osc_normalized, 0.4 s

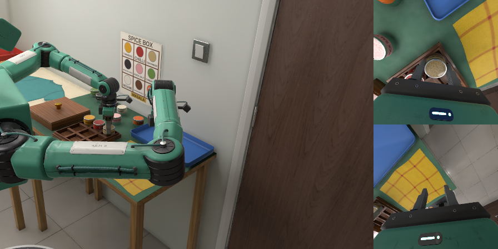R 567 -200 178, -1 0 -100, -27 -96 1, 44. L 547 194 48, -1 -1 -100, -49 -87 1, 53. Camera -32 -1078 814, 56 69 -46, 80 -59 10

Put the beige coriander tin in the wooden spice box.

[0.000, 0.000, 0.000, 0.000, 0.000, 0.000, 0.21, 0.001, -0.002, -0.009, 0.000, 0.000, 0.000, 0.22]
